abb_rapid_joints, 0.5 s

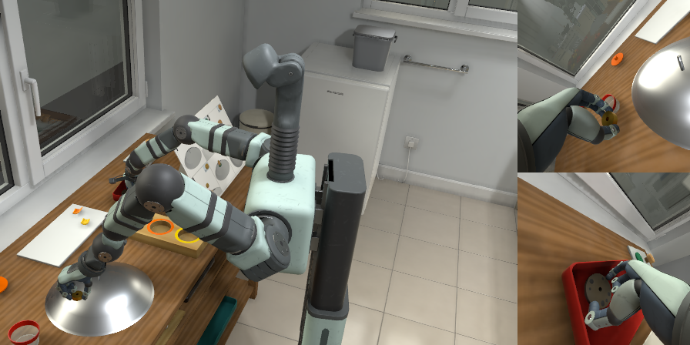R joints 98 21 6 55 32 -9 25, 602 -478 7, 0 0 -100, 46 -89 0, 30, tips 13 12 92, 13 71 92, 5 38 53, -9 37 47. L joints 141 19 18 118 22 13 -11, 518 197 157, -1 1 -100, -100 3 1, 20, tips 13 -22 104, 20 -54 106, 5 -55 106, -9 -36 47. Torso joints 687. Base. Camera 42 1144 1131, 5 -86 -51, -99 -10 7
T_ROB_R: MoveAbsJ [98.0,21.3,6.2,55.3,31.8,-9.0,25.2], vmax, fine, tool0;
T_ROB_R: g_MoveTo 30.4;
T_ROB_R: Set_thumb [13.2,11.6,92.0];
T_ROB_R: Set_index [13.1,70.8,92.1];
T_ROB_R: Set_middle [5.1,38.3,52.8];
T_ROB_R: Set_ring [-8.8,36.8,46.7];
T_ROB_L: MoveAbsJ [140.5,19.1,17.8,118.1,21.7,13.0,-10.8], vmax, fine, tool0;
T_ROB_L: g_MoveTo 20.1;
T_ROB_L: Set_thumb [12.8,-21.6,104.1];
T_ROB_L: Set_index [20.4,-53.7,106.0];
T_ROB_L: Set_middle [5.3,-55.0,105.5];
T_ROB_L: Set_ring [-8.6,-36.5,47.2];
Set_torso [687.0];
Set_base [0.0,0.0,0.0];

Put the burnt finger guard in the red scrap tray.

T_ROB_R: MoveAbsJ [98.0,21.3,6.1,55.5,31.8,-8.9,25.2], vmax, fine, tool0;
T_ROB_R: g_MoveTo 36.0;
T_ROB_R: Set_thumb [13.0,7.3,93.9];
T_ROB_R: Set_index [13.1,75.7,97.8];
T_ROB_R: Set_middle [5.1,37.8,53.1];
T_ROB_R: Set_ring [-8.8,36.8,46.6];
T_ROB_L: MoveAbsJ [140.6,19.1,17.8,118.2,21.8,13.0,-10.8], vmax, fine, tool0;
T_ROB_L: g_MoveTo 5.4;
T_ROB_L: Set_thumb [12.8,-31.6,101.1];
T_ROB_L: Set_index [19.1,-47.4,103.8];
T_ROB_L: Set_middle [4.3,-50.0,103.5];
T_ROB_L: Set_ring [-8.6,-36.6,47.2];
